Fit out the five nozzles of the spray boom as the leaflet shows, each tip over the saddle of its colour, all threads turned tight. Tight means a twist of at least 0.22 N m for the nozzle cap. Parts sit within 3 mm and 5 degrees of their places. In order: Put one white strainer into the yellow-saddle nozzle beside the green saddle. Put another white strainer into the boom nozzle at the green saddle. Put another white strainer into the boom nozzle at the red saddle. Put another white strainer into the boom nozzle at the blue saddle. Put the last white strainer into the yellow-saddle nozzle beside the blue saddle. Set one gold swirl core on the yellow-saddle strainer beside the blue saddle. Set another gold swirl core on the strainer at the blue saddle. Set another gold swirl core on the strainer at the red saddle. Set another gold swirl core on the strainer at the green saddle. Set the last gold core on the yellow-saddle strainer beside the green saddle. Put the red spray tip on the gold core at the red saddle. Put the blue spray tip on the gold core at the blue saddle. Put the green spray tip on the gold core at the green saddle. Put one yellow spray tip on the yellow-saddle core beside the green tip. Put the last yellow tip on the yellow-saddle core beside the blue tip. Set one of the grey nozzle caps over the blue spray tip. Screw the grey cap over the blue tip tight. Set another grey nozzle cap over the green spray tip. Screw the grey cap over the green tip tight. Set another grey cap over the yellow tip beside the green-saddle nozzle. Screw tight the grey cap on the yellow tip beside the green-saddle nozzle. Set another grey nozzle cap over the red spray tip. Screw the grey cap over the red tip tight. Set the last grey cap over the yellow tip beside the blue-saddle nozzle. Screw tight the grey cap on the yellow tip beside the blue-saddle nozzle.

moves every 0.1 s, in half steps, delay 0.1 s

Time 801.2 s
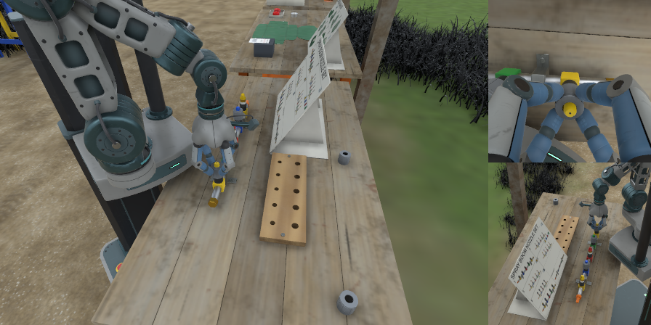C541 R479627388500600500423500436027t500477657i523500657m500523657r477500657e424519368

hold
Rt500507497i490500495m500489495r511500495
Rt500499500i501500500m500500499r501500500
Rt500498500i502500500m500502500r498500500
Rt500496500i504500500m500504500r496500500
R500500500m500504500
Rt500498500i502500500m500503500r497500500
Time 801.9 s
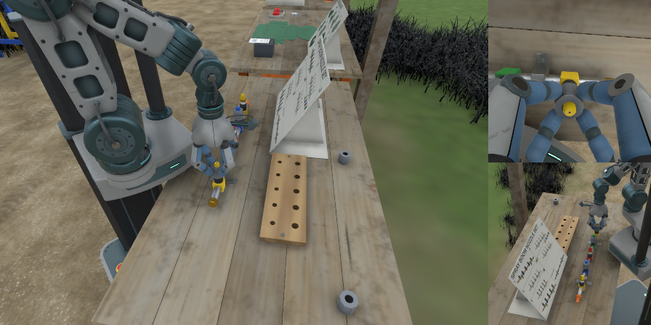C541 R479627388500600500423500437034t500473657i526500657m500526657r473500658e424519368

Rt500498500i501500500m500502500
Ri501500500
R500500500500476500500m500501500
R500500500500432500500i501500501
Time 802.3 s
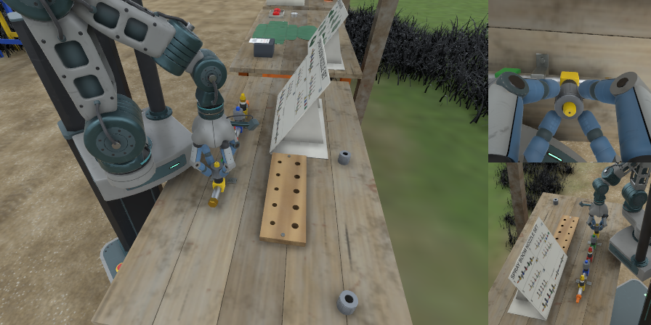C541 R479627388500600500426500432039t500471657i528500657m500529657r471500658e424519368

R500500500500400500500
R500500500500390500500i501500500
R500500500500388500500
R500500500500388500500
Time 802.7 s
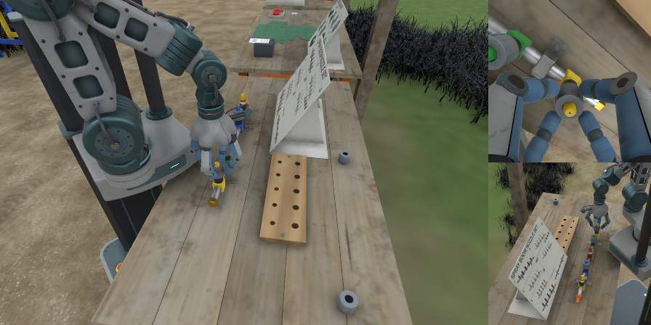C541 R479627388500600500492500400040t500471657i529500657m500529657r471500658e424519368

R500498500500388500500
R500498500500388500500
R500500500501386501500
R500502500501386501500
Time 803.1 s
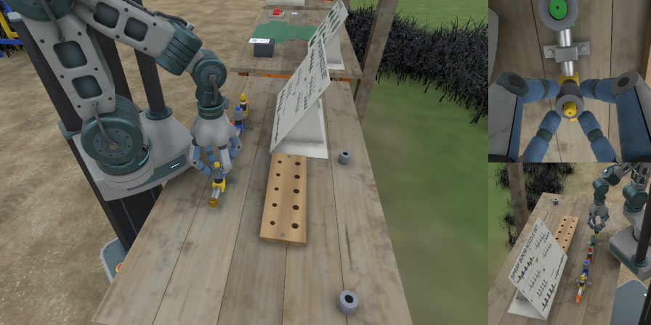C541 R479627388500600500566500425040t500471657i529500657m500529657r471500658e424519368

R500500500500388500500
R500500500500388500500
R500500500500388500500
R500500500500388500500
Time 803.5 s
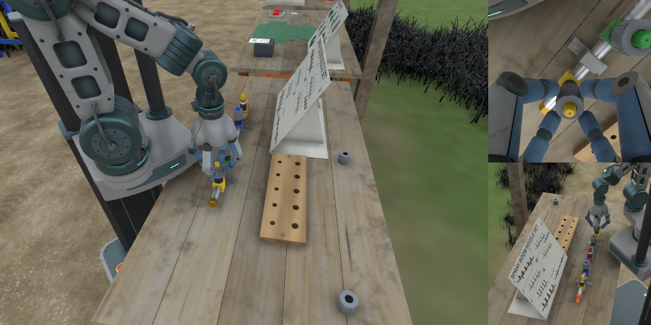C541 R479627388500600500600500496040t500471657i529500657m500529657r471500658e425518368

R500500500500388500500
R500500500500388500500
R500500500500388500500
R500498500500388500500
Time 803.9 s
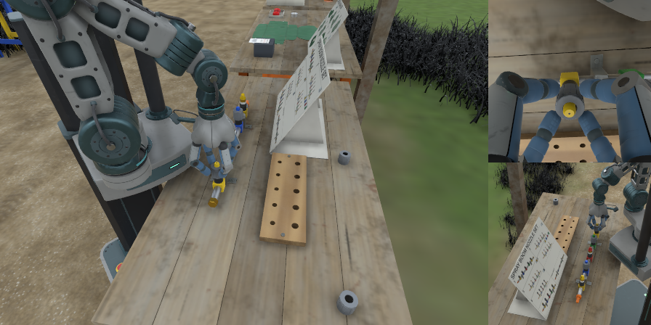C541 R479627388500600500572500569040t500471657i529500657m500529657r471500658e425518368

R500498500500388500500
R500500500500386500500
R500500500500386500500
R500500500499388499500
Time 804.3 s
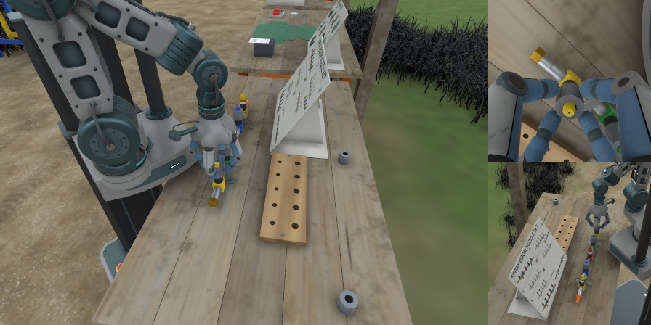C541 R479627388500600500510500600040t500471657i529500657m500529657r471500658e425518368

R500500500499388499500
R499500499500388500500
R500500500500388500500
R500500500500388500500
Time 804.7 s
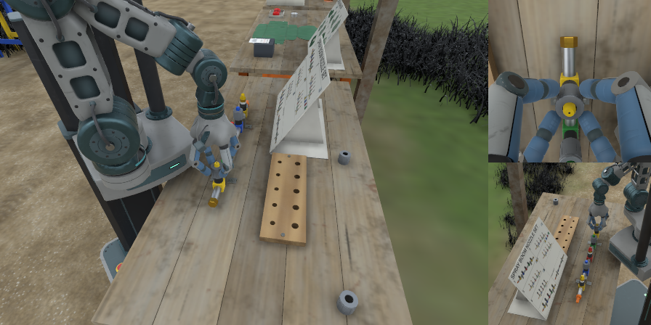C541 R479627388500600500428500569040t500471657i529500657m500529657r471500658e425518368

R500500500500388500500
R500500500500388500500
R500500500500412500500
R500500500500454500500
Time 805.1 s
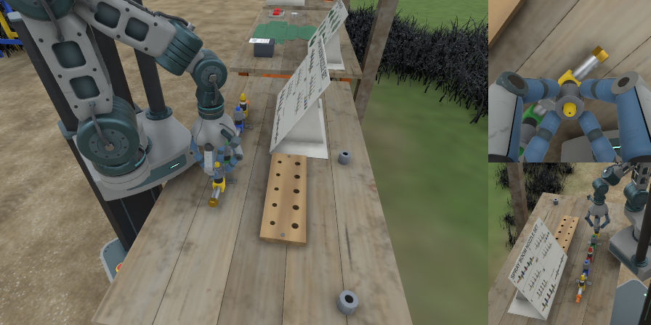C541 R479627388500600500400500502040t500471657i529500657m500529657r471500658e425518368

R500500500500486500500
hold
hold
Rt500505500i496500500m500495500r506500500
hold
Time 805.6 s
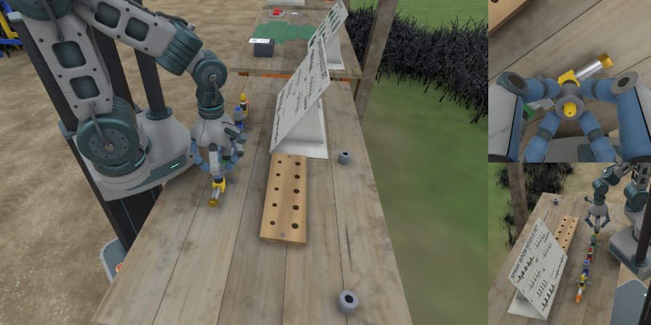C541 R479627388500600500400500496038t500472657i529500657m500529657r472500658e425518368

Rt500505500i496500500m500495500r506500500
Rt500505500i496500501m500495500r501500500
Rt500501500i496500500m500499500
R499500499i498500500
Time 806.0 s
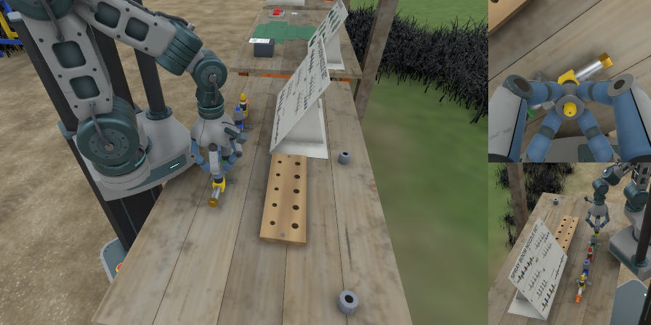C541 R479627388500600500400500496031t500475658i524500658m500525658r475500658e425518368

Rt500506497i493500497m500491496r511500496
Rt500511495i487500494m500484493r517500493
R500500500500508500500t500511495i486500493m500484493r518500492
R500500500500546500500t500511495i485500492m500483492r518500491
R499500499500588500500t500511495
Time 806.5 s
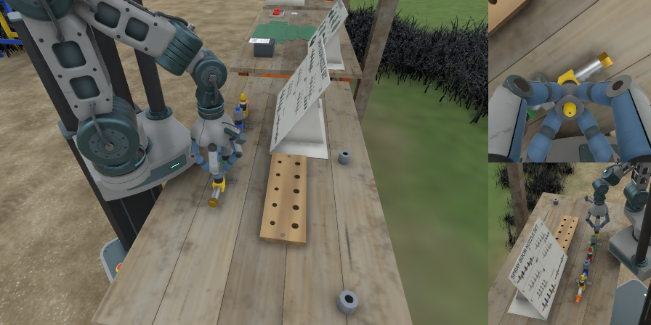C541 R479627388500600500400500509028t500477657i523500657m500523657r477500658e425518368

R499500499500612500500t500512495i484500492m500482491r519500491
R500500500500616500500t500513494i482500491m500480490r521500489
R500498500500616500500t500514494i481500491m500479490r522500489
R500498500500616500500
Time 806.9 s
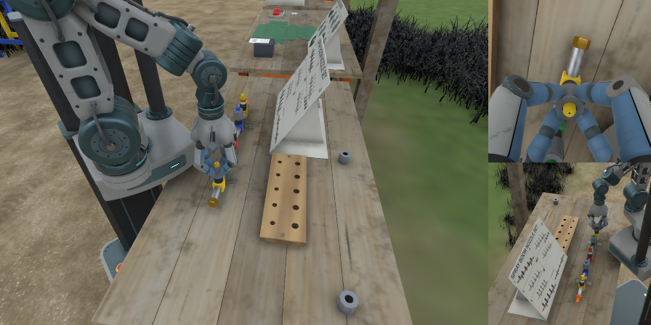C541 R479627388500600500437500578027t500477657i523500657m500523657r477500658e425519368

R500500500500616500500
R500500500500616500500e497502508
R500498500499616501500
R500498500499616501500
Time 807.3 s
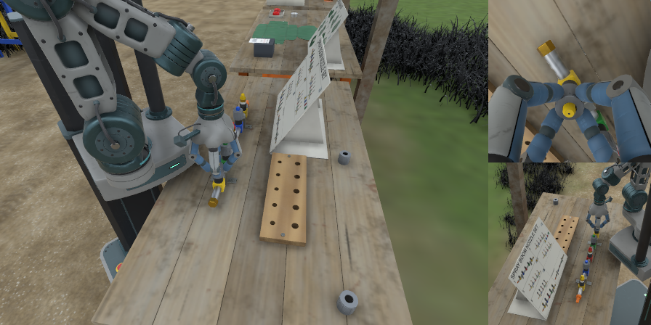C541 R479627388500600500515500599027t500477657i523500657m500523657r477500658e424519368

R500500500500616500500e498500507
R500500500500616500500e496502507
R500498500500616500500
R500500500500616500500
